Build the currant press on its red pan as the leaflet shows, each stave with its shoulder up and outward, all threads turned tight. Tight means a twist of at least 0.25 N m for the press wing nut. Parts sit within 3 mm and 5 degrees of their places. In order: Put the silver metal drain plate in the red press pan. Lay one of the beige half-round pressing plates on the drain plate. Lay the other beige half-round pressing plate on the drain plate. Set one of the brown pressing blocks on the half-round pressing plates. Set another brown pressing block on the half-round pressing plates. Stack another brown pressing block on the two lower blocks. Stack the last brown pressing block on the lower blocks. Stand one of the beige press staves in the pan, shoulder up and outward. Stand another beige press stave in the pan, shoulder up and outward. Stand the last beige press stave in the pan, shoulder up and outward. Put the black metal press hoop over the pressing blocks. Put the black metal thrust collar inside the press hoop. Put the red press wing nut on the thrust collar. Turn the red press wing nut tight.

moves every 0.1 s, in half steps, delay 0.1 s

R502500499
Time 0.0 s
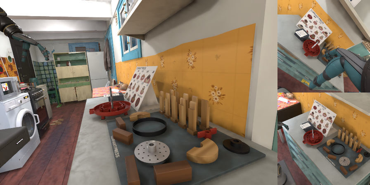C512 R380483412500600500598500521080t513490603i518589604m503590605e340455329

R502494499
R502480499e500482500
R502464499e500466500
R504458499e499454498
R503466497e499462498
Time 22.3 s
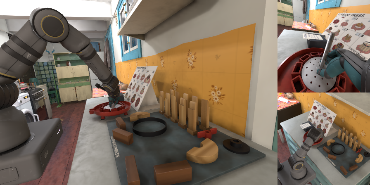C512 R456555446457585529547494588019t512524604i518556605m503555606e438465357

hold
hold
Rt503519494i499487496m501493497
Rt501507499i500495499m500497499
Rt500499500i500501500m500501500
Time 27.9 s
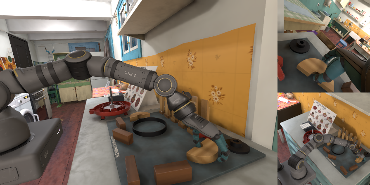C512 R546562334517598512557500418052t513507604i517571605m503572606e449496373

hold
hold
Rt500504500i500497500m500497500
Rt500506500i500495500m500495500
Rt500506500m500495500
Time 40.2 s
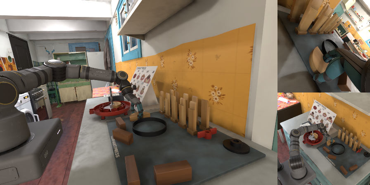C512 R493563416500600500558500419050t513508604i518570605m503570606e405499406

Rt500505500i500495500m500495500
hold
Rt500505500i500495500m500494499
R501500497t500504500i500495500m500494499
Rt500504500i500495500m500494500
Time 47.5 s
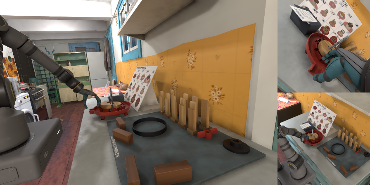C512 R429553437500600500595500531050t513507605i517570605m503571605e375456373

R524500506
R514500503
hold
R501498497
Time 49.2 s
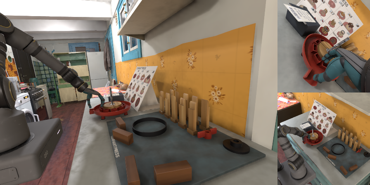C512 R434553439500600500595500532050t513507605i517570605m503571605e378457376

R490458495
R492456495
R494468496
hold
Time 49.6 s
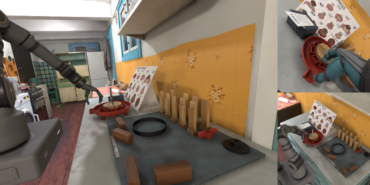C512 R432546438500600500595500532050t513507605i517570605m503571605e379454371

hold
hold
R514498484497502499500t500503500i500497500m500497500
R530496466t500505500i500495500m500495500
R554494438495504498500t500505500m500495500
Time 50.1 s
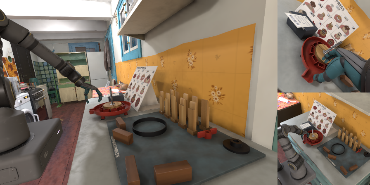C512 R432545438500600500595500532050t513508605i517570605m503570605e380453369

R572492417493504498500t500505500i500496500m500496500
R585492401489504498500t500505500i500497500
R591492393488504496500t500501500i500499500
R596492389488504496500t500504500i500497500m500498500
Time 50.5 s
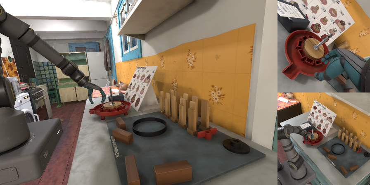C512 R442544426501600496596500529038t513514605i517565605m503565605e385450364

R595492387488506496500t500499500i501500500m501500500
R597492386488506496500i500501500
R595492387488506496500m500501500
R594492383486504497500i500501500
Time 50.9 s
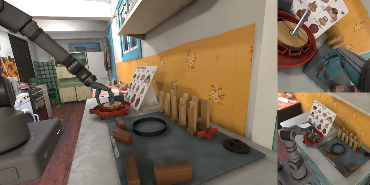C512 R458543407503599490596500527037t513515605i518564605m504564605e394447354

R589494383486504497500
R583498376488506496500
R573502374488506496500
R563506369489506498500e510504450
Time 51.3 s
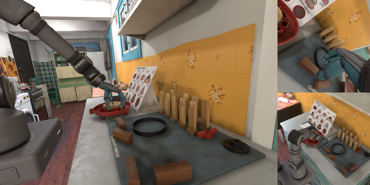C512 R473542387504598482597500524038t513514605i518565605m503565605e404447342

R555510365489504498500e505504456
R545514360489504498500e498504460
R536518359490504497500e494502472
R529520358490504497500e496504476
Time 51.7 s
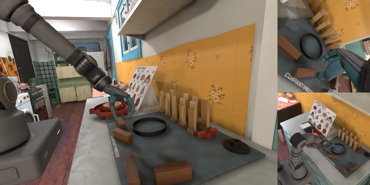C512 R483543364505597476598500522038t513514605i518565605m503565605e405448333

R527522358490504497500e501506468
R525522363489504498500
R522522373490504497500
R518524402491504499500
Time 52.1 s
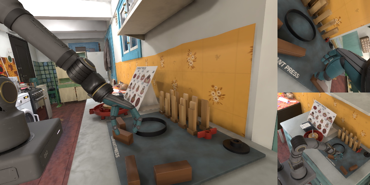C512 R488547340506595471598500520038t513514605i518565605m503565605e405449328

R512526434
R508520469
R504512488
hold
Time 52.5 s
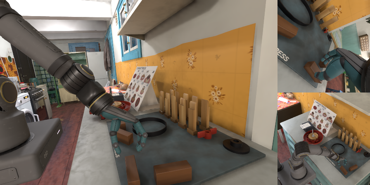C512 R490551326506594467598500518038t513514605i518565605m503565605e408452318

hold
hold
R502516499
R502532499
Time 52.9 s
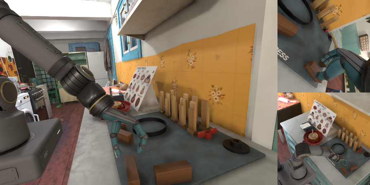C512 R490552326506594467598500518038t513514605i518565605m503565605e408453317

R502546499
R501546502
R501532502499500498500
hold
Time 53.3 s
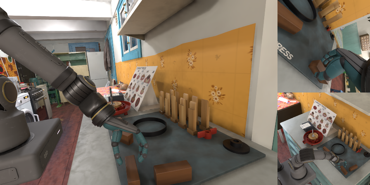C512 R490559326506594467598500518038t513514605i518565605m503565605e412458310

R500504500
hold
hold
Rt500503500i500497500m500497500
Rt500505500i500495500m500495500
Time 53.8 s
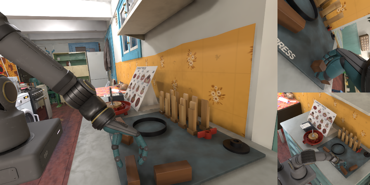C512 R490560326506594466598500518038t513514605i518565605m503565605e413460307

Rt500505500i500495500m500495500
Rt500505500i500495500m500495500
Rt500504500i500495500m500495500
Rt500504500i500494500m500495500
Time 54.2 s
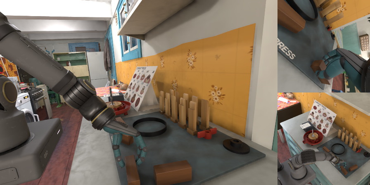C512 R490560326506594466598500518027t513519605i518559605m503559605e413460307

Rt500505500i500494500m500495500
Rt500501500i500499500m500499500
Rt500508498i500496499m500498499
Rt501515496i499492497m500496498
R502498499t502519494i499489496m500494497
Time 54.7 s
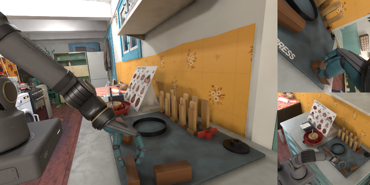C512 R490560326506594466598500518022t513521605i518556606m503556606e413460307

R502482499e489480523
R501460504500496500500t501518494i500487496m501493497
R493438522500484500500t501518495m501493498
R483428548500468500500
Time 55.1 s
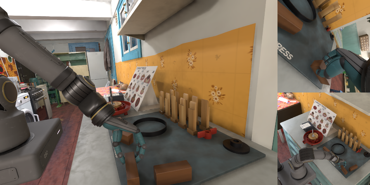C512 R490556326507594467598500519020t513522604i518555605m503556605e412457310

R469442584500454500500
R457466611500446500500
R451486628501442502500
R450492633501440502500
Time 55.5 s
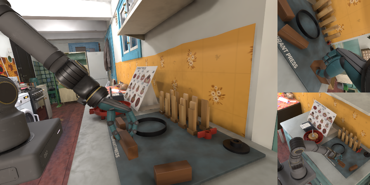C512 R485547340515594469590499543020t513522605i518555605m504555605e402448326

R451492635501440502500
R452492637500440500500
R452490637500440500500
R451490635502438499500
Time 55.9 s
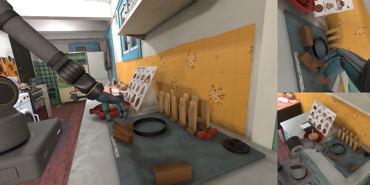C512 R477546363524594476570500571020t513522605i518555605m504555605e399447328

R451490635502440499500
R451490635502440499500
R451488635500440500500
R451488635501438502500e512496562
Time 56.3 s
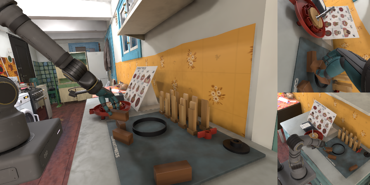C512 R469545386531594485542500591020t513522605i518555605m504555605e400447332

R453488634503438501500
R453488636503438501500
R455486635502440499500
R455486635502440499500
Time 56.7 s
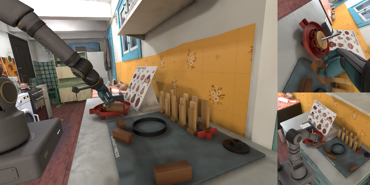C512 R461543409534594497508500600020t513522605i518555605m504555605e400446345

R454488631502442499500
R456492620503446501500
R466502593502460499500
R478510563503476501500
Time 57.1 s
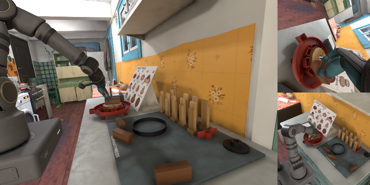C512 R453542431533594508476501597020t513522605i518555605m504555605e395450365

R491510533t502519494i499489496
R497506514
R501500504
hold
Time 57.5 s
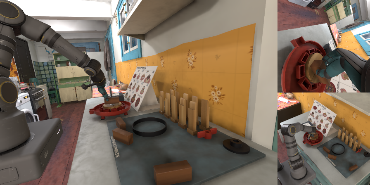C512 R451544437532594511469500595020t513522604i518555605m504555605e395453373

hold
hold
R499506504504500492500
R499514509504502488500
R498520511504502488500
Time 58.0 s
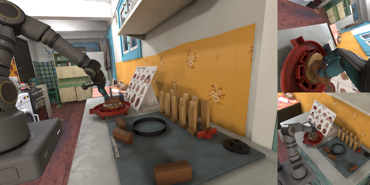C512 R451544438534593512469499595020t513522604i518555605m504555605e395453373

R499520509503502490500
hold
hold
R502500499
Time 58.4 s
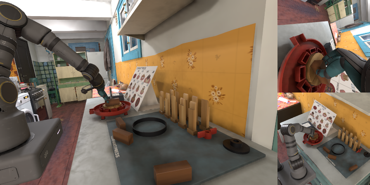C512 R451547439539591513470499595020t513522604i518555605m504556605e394454374

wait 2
Rt502514496i500491498m500495498
Rt501505499i500497499m500498499
Rt500499500i500501500m500501500
Rt500499500i500501500m500501500
Rt500498500i500502500m500502500
Rt500498500i500502500m500503500
Rt500495500i500506500m500506500
Rm500506500
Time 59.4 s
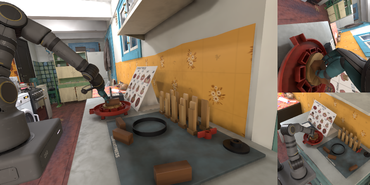C512 R451547439539591513470499595026t513519605i518557605m504558606e394454374

hold
Ri500502500
R501496497
R495480493
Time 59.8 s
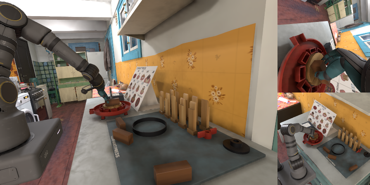C512 R451547439539591513470499595036t513515605i518563605m504564606e394454375

R489464487
R486450478
R486452473
R493468479
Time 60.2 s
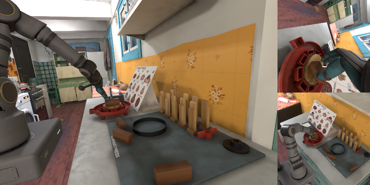C512 R449542437539591513470499595036t513515605i518563605m504564606e394451369

R498484488
hold
hold
hold
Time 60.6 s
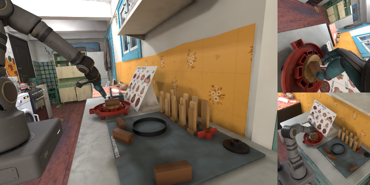C512 R448539435539591513470499595036t513515605i518563605m504564606e395449362

R504498499
R515496501501502496500
R537488502502506489500
R567480503503512480500
R600470500504520471500
R631460493503528461500
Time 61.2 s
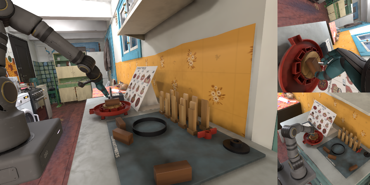C512 R453537436544589513472500596036t513515605i518563605m504564606e395449363

R671448479499538451500e520510525
R691442465494544447500m497505501e527512528
R696438436485552446500e536512523
R697432399478558446500e542514521
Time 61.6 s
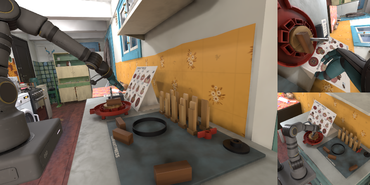C512 R478530433566575503490505599036t513515605i518563605m504563605e398451367

R694432366470566453500e550518520
R683440334461572463500
R662450307456576478500
R633466286454578495500
